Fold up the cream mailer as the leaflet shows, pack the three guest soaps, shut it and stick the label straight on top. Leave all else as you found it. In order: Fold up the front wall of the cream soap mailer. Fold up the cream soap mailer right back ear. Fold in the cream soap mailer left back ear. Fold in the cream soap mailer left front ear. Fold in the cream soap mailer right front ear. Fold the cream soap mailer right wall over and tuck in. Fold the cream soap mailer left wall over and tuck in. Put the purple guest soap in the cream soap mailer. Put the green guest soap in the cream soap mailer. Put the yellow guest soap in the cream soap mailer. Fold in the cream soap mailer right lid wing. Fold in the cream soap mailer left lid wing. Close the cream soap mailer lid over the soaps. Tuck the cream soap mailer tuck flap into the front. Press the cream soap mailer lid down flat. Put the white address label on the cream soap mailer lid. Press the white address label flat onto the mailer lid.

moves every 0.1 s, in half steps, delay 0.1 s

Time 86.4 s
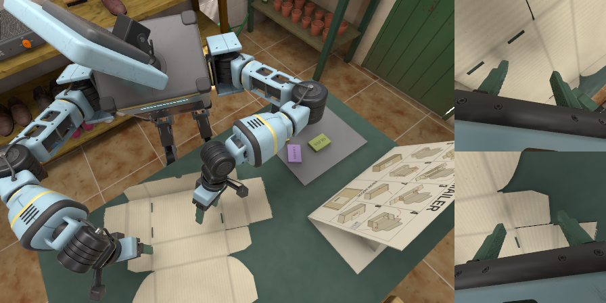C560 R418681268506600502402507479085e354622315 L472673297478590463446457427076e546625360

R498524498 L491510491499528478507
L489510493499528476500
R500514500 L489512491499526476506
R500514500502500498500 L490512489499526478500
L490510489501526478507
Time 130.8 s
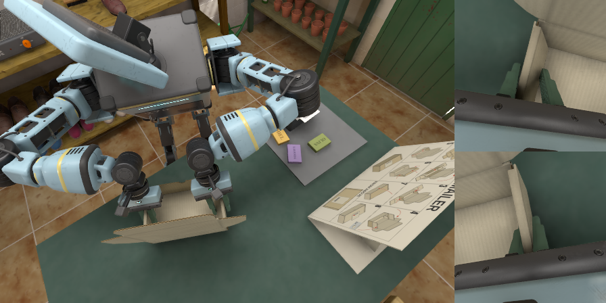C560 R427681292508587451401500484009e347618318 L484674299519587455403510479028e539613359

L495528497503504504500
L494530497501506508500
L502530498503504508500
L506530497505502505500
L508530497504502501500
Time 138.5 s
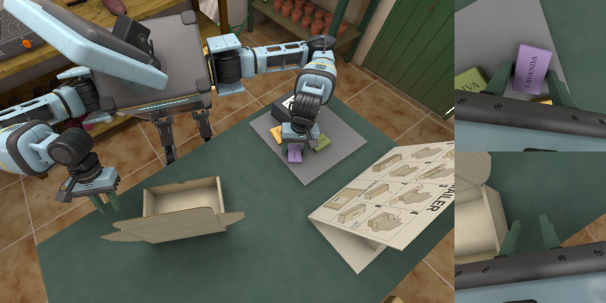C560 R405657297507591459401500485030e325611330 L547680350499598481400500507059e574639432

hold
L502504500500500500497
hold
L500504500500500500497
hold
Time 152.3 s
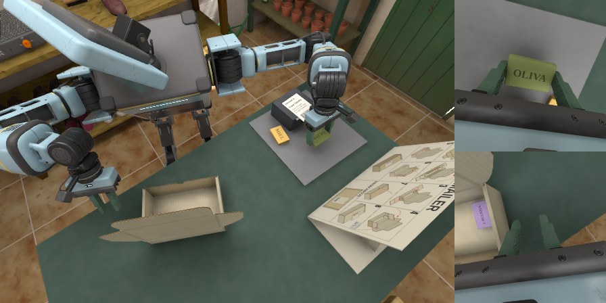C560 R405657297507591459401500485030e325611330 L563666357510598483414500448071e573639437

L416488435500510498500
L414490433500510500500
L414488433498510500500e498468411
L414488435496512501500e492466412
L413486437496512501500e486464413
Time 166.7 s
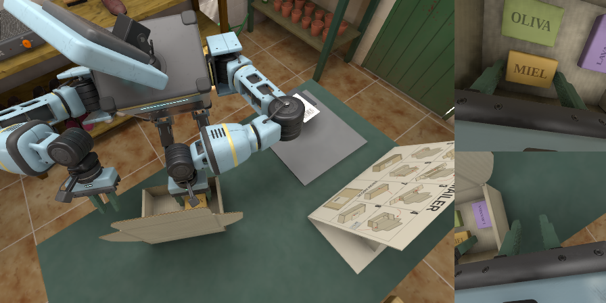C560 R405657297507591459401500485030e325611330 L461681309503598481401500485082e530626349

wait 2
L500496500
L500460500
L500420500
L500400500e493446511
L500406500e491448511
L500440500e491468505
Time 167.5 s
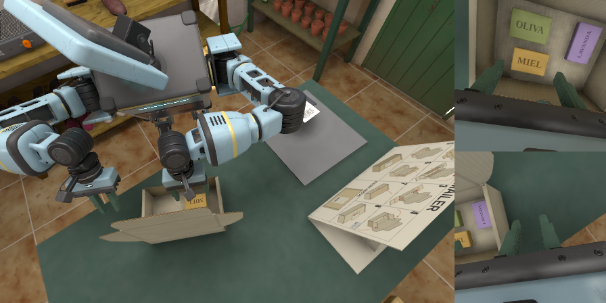C560 R405657297507591459401500485030e325611330 L461664309503598481401500485082e530619350

Le498490502
hold
hold
L500500500 B500501499
B497505495
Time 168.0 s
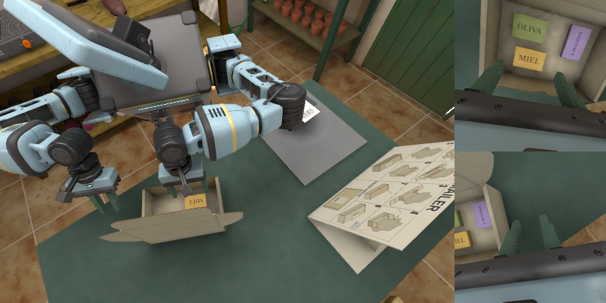C560 R405657297507591459401500485030e325611330 L461660309503598481401500485082e529615351

B492513489
B488519484
B488518484
B493512489
hold
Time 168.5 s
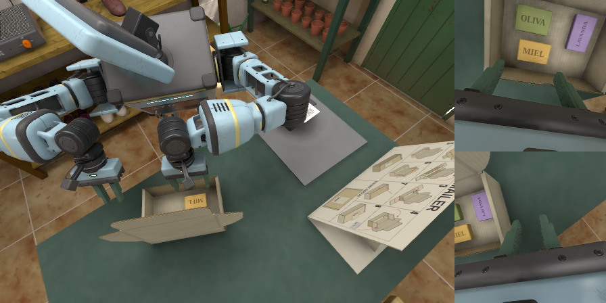C560 R406656305505591458401500489030e327611339 L462659314502598481401500489082e531615353

hold
hold
hold
hold
hold
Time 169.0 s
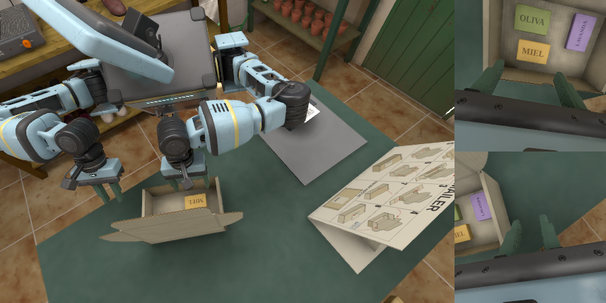C560 R406657304505591458401500489030e327611341 L462659314502598481401500489082e532615352

hold
R499498490507512495500 L494490517512496502517
R499494482515526490497 L490486532525492503528
R499494478516530488500 L490508530527492502500
R499496476516530488500 L491534523521494503500
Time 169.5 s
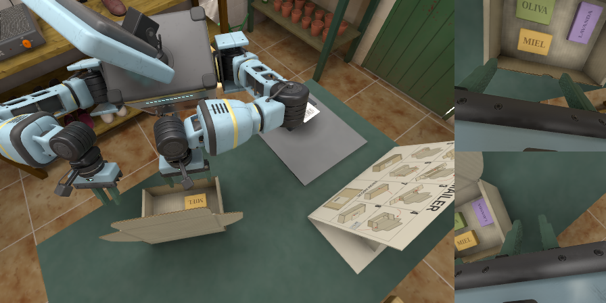C560 R406656302504593464400506502027e328611340 L460658318501600492401500486109e530614352

R499496476516530488500 L496538515512498502500
R499494478516530488500 L499530504
R499492478516530486500 L500526500
R499494478516532486497 L500530500
R501496476516532488500 L500532500
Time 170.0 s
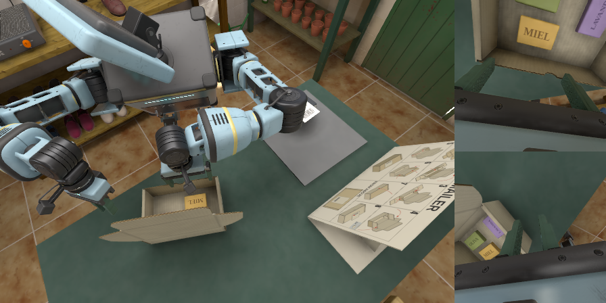C560 R405654295508597478408516535024e331613337 L460664320500600499401500484110e530619350

R500496474516530488500e511498494
R500494474516528488500e511498494
R500492474516530488497e509500495
R500494474516530488500
R500494474516530488500
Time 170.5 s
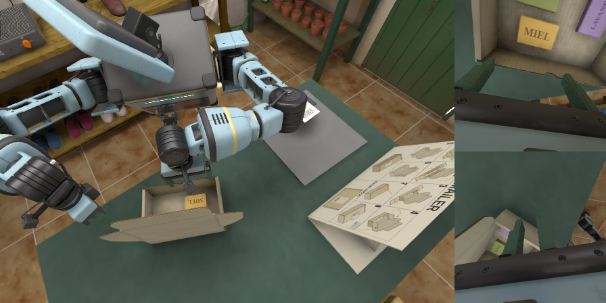C560 R405652289515598491424518562021e334613336 L460664320500600499401500484110e530619350

R502494473516530488500
R502494473516530488500
R502494473516530488500
R502494473516530488496
R502494473516530488500
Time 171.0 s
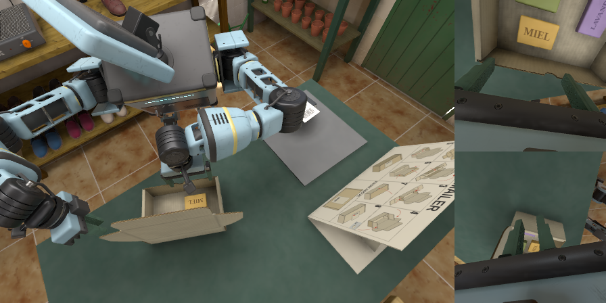C560 R405650283524597499444514582021e336614334 L460664320500600499401500484110e530619350

R502494473516530488500
R502494471516530488500
R502494469516530486500
R504494467518528483500
R505496465517524479497
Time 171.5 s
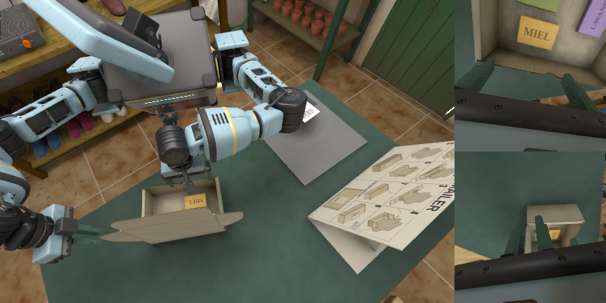C560 R406648275538592506474504596017e340616331 L460664320500600499401500484110e530619350

R511500460515518474500
R514504456512512468500
R518506457509506466500
R525506462507502465500
R546504480505500463500e511530490
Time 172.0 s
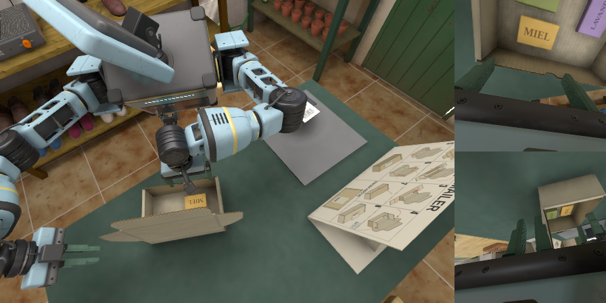C560 R410648265564576511484499599014e345624327 L460664321500600499401500484110e530619350

R559504500505500465512e495528497
R537502519503500479500e477518505
R506500531501500494529e460508516
R499498536e458502518
R505498536500500500519e466502515
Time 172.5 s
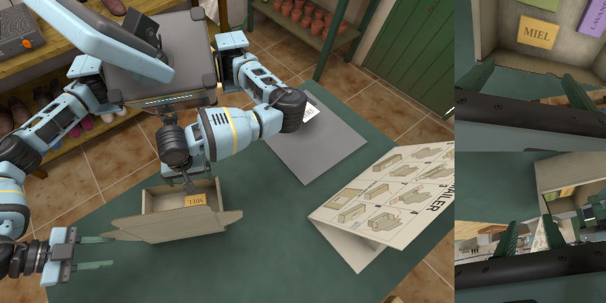C560 R418648270575565512484500599045e339628329 L460664321500600499401500484110e530619350

R519500532
R532500528
R546500526
R552498523
R551492515 L500532498
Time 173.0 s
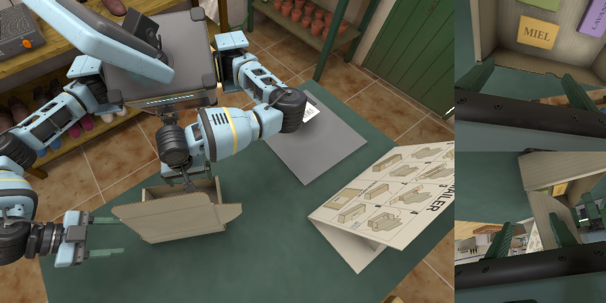C560 R424647278575565512484500599060e336628330 L460664321500600499401500484110e530619350

R546484508
R541478502
R536478501502500500483
R524488497504500499500
R511498494506502499469
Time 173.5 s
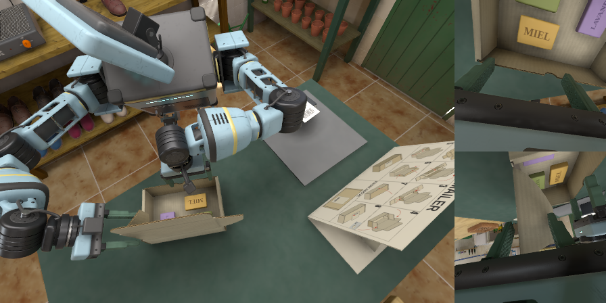C560 R435642280575564514483499599043e343625328 L460664321500600499401500484110e530619350

R503502494506502501500
R503504495506500501490
R503504492504500501490
R503504490502500500490
R503504492500500500492
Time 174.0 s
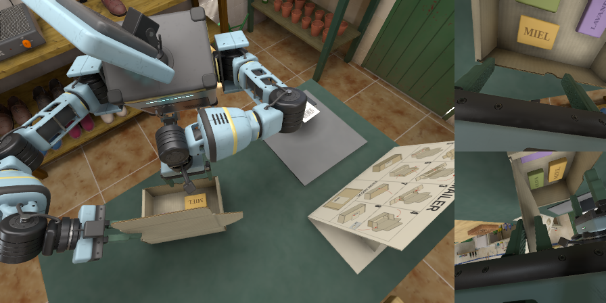C560 R436642279575564515484495599010e345625327 L460664321500600499401500484110e530619350

hold
R502504498500500500497
hold
hold
hold
hold
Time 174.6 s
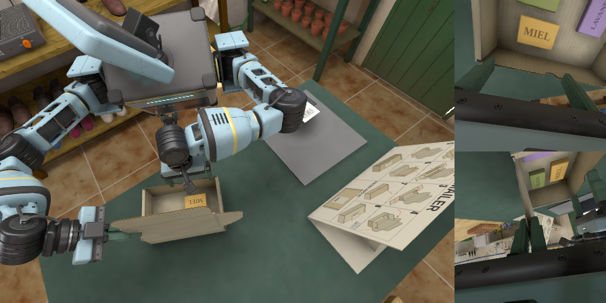C560 R436642279575564515483496599005e346625327 L460664321500600499401500484110e530619350

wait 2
L507494493500498502496
L520460487499496506475e518482514
L546448471494494515500e546484528
L569462458491490523473e570504537
L582476450491488525500
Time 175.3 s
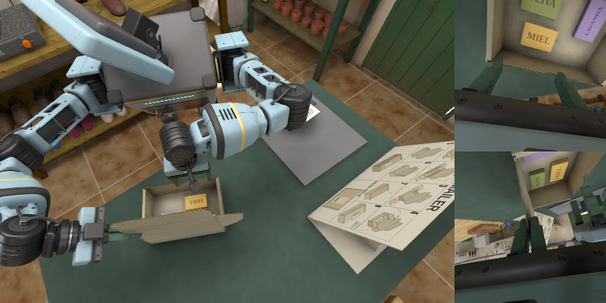C560 R436642278575564515484495599005e346625327 L464657317495600498402495482085e535617353

L582478448489488526473
L580478450489488526500
L580478450489488526473
L582478448489490526500
L580478449491490525478
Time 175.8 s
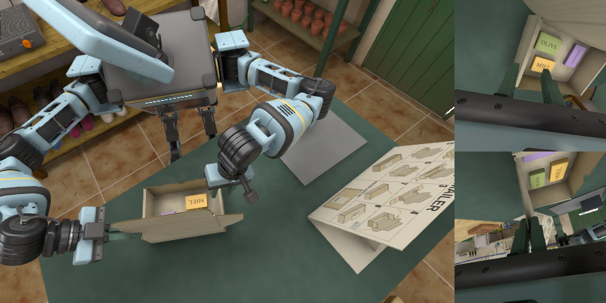C560 R436642279575564515484495599005e346625327 L489650303470594486410467472024e555624366

L580478449489488526500
L573480447489488526491
L552488440492494529500e506518503
L521498434492498531500e490518483
L476504443495500525500
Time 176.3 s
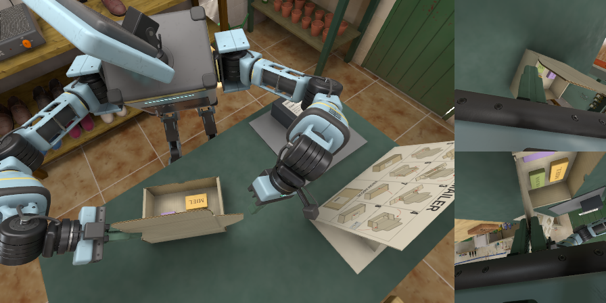C560 R436642279575564515484495599005e346625327 L506645290450583476423445469000e559629369

L442502464496502517500
L448494505
L474488544
L476482558500510500500
L461480552502522498500
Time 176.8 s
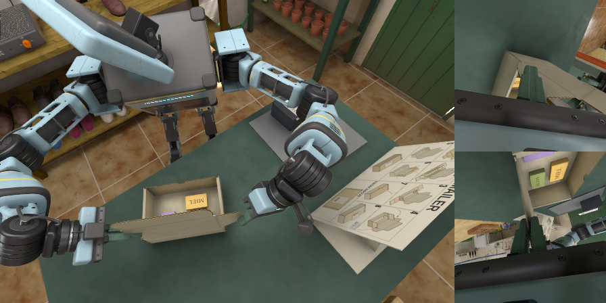C560 R436642279575564516483495598005e346625327 L498645286440575474430434471000e557632367

L447480540501528496500
L440480531502528498500
L448482519502520500500
L463486509500514502500e482488484
R503504506486504502500 L479496511
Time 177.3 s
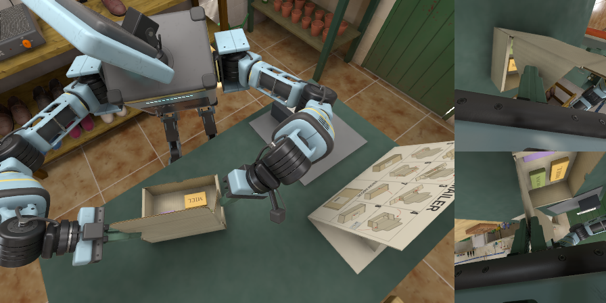C560 R436642279576563517483495598005e346625327 L485639296437577488424436486000e553629363

R502506514473504498500 L490504518
R499506520465502495500 L492510527
R495508523463502495500 L492514529
R495512525463502495500 L494518531
R495514525461502493500e446504530 L494520529
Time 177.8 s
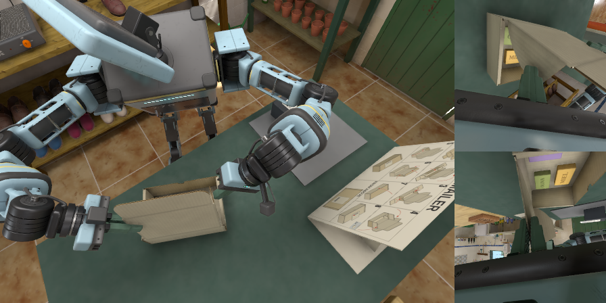C560 R435643284578563499484521596005e333626332 L482641302437577489424436488000e557631367

R497516523461502493500e452502529 L496522527
R497518523463500495500 L496524527
R497520521465500495500 L495526525
R495522521465502495500 L495528523
R495522519465502495500 L495528519
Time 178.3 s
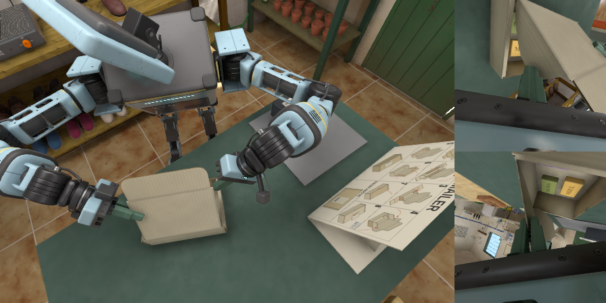C560 R434646291581555478486554583005e322628339 L481648309436576489425435488000e561635371

R496522517467500495500 L496528517e510502513
R498522514469500494500 L498528514e510504513
R498522514471500494500 L500520516
R498520512475500495500 L518488530500500498500
R499516508481500497500 L534448544497500494500
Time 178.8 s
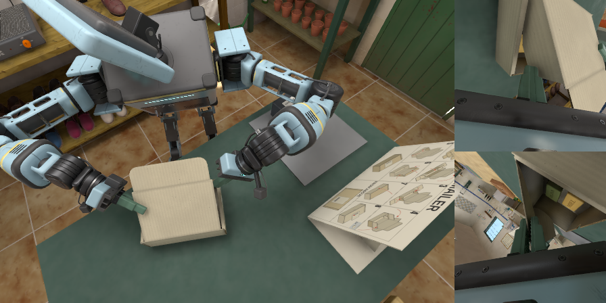C560 R433650295583543465489575565005e316630344 L480654313436576489425436488000e564636374

R501514508483500496500 L526420539495500491500
R499514508483500496500 L505410523492500485500
R499514506485500494500 L475418510491498481500
R497512505485500496500e493520505 L452438505489498479500e459434463
R499508504492500497500e495510505 L427470498489498479500e448440457
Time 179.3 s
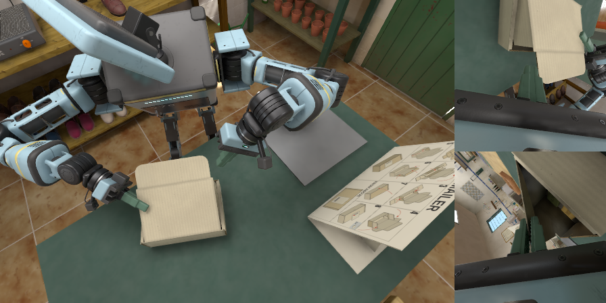C560 R433654298584534458491586551005e314636345 L483635321445582484418443491000e564626376

L410496492489496479500
L402508489487496478500
L400510490487496480500
L400510490487496480500
L402508489487496480500e404450461
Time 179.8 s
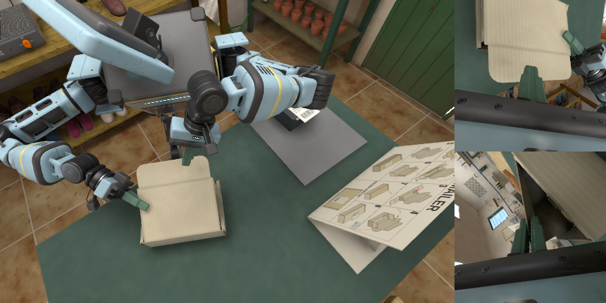C560 R433655298584532456491588547005e313637346 L459632320463589473409460493000e545612362

L402508489487496480500e399448470
L410508490489496481500
L443506494492498489500
L482502499497498496500
hold
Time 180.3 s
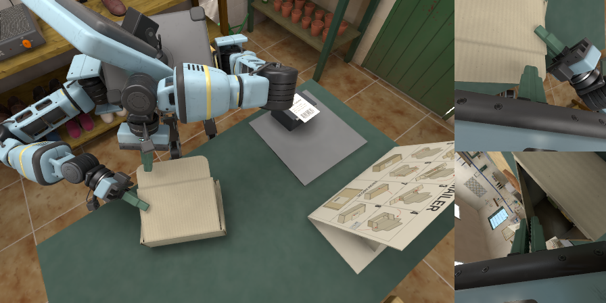C560 R433655298584531457492588547005e313637346 L436634317480591463403476493000e520601354

hold
L499524504500504500500
L499548508
L500556512500502500500
L498554516
